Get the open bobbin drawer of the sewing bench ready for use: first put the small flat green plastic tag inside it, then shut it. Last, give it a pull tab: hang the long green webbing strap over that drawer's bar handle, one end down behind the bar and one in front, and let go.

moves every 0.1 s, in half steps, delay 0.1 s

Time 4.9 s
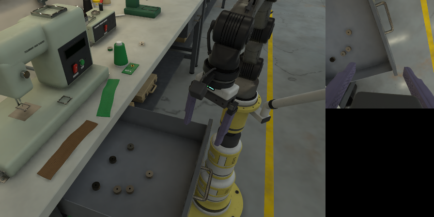C541 R525604348491600497572505431080e565538413

hold
R495502510501506502500
R486504530502516503500
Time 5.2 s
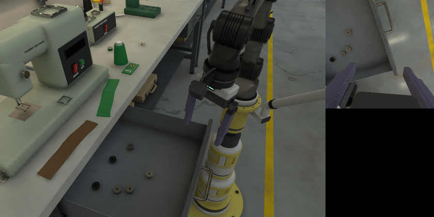C541 R524604349491600498571505429080e565538414

R476506548504526507500
R470508560504532509500
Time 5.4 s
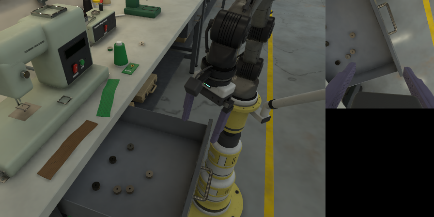C541 R522605354488599500563508423080e566536416

R466510565504534509500
R467510567506536510500
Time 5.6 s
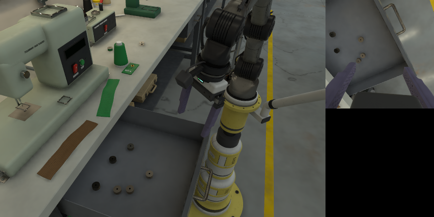C541 R518606361485599503552511416080e566535420

R467510567506536510500
R468510568505536511497
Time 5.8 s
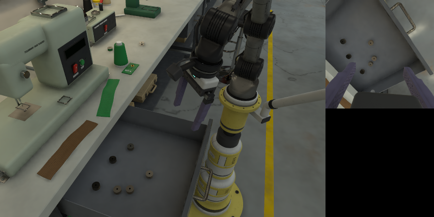C541 R515607368482598508540515409080e566534423

R468508568505536511500
R468508568505536508500
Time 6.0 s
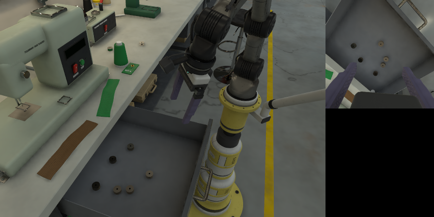C541 R511608376479597512526517405077e567534426

R468510568505536508500
R468510568506536510500
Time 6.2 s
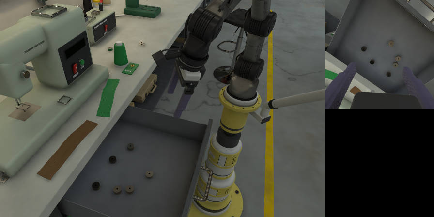C541 R507609384478596517512520403077e566533428

R469510567506536510500
R469508567506534510500
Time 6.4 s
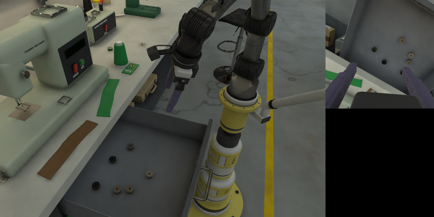C541 R504610391478595522498522402077e566533429

R468508568506534510500
R468510568506536510497
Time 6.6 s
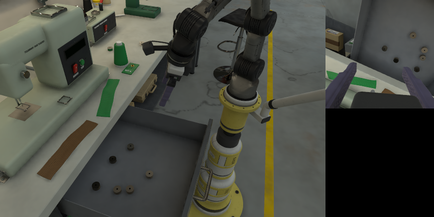C541 R500611399477594527484524404077e565533431

R469510567505536511500
R469510567505536511500
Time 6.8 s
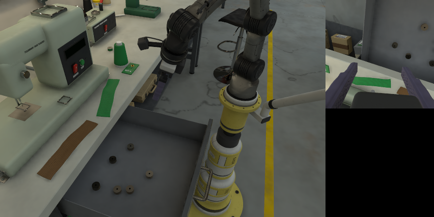C541 R497612406478592532470524408074e564533432

R469508567505536508500
R471508566505536508500
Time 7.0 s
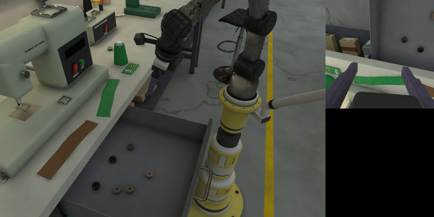C541 R493613414479591536456525413074e562534433

R471508566506536510500
R470510569506536510497
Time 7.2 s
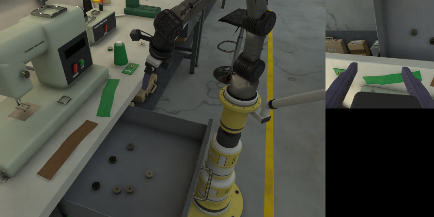C541 R490614421482589541444525421074e559534433

R470510569506534510500
R471510566506534510500
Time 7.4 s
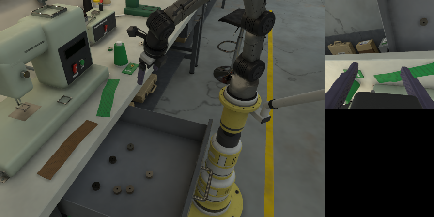C541 R487615429484588545433524430071e556535434

R471510566505536511500
R471508566505536511500
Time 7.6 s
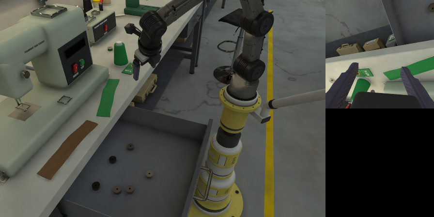C541 R484617436487586549423522440071e553536435

R471508566505536508500
R471510566505536508500
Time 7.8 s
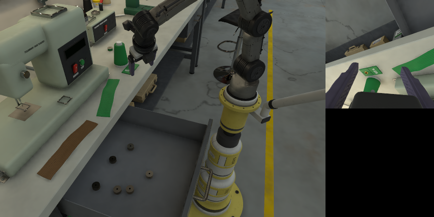C541 R481618443491585552415521452071e549538436

R471510566506536510500
R473508565506534510497
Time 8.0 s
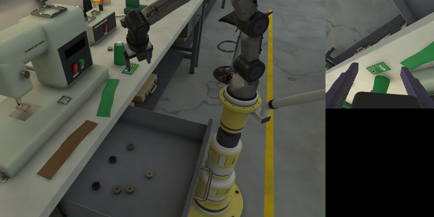C541 R477619451496584554408518465071e545540437

R473510565505534511500
R473512565505536511500
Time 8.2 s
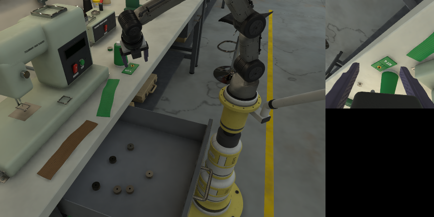C541 R474620458500583556404515478068e540542439

R473516565506536510500
R472520563506534510500
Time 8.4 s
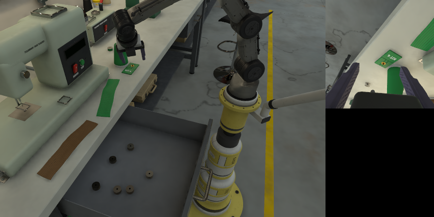C541 R471621465505582557401512492068e535545441

R471528562506536510500
R471538562505536508497
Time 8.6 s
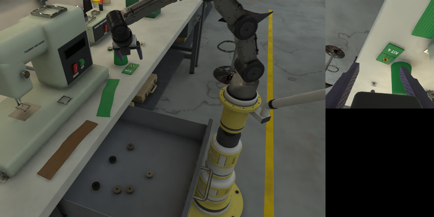C541 R468624472510581558400508506068e530548444

R472554553505532508500
R476570544504528509500
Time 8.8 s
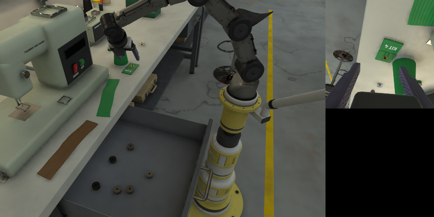C541 R465630478515580558402505519065e523553446

R481572533503522508500
R485560524503516505500
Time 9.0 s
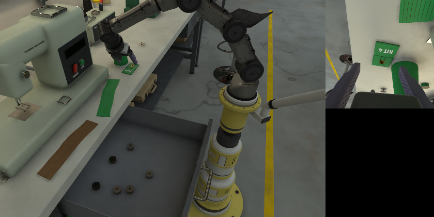C541 R463638482518580557404502528065e518559448

R489538512502510503500
hold
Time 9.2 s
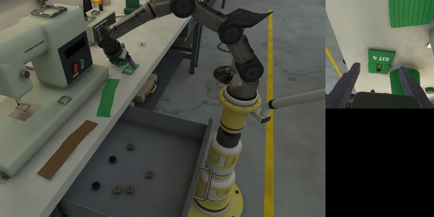C541 R462643484520580557405500532065e515562449

hold
hold
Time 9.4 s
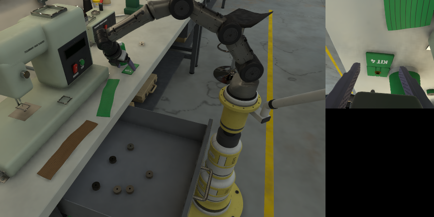C541 R462643484520580557405500533065e515562449

R500500500
hold
R502504503
R503508505
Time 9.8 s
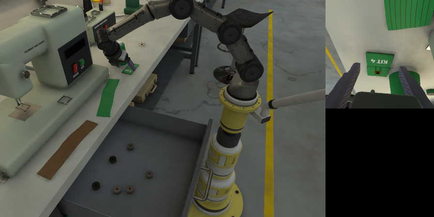C541 R462643484520580557405500532065e515562449

R502508506
R502508506
